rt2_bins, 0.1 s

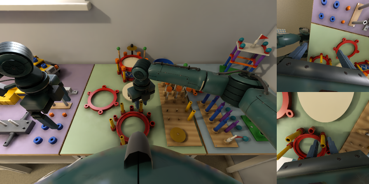R 461 -13 66, 0 0 -100, 50 -87 0, 32. L 343 269 185, 1 -1 -100, 100 0 1, 100. Base. Head 0 48. Camera 108 0 546, 67 0 -74, 0 -100 0

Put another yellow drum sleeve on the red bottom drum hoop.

0 128 128 130 128 128 128 181 128 128 128 128 128 128 23 128 128 128 128 128
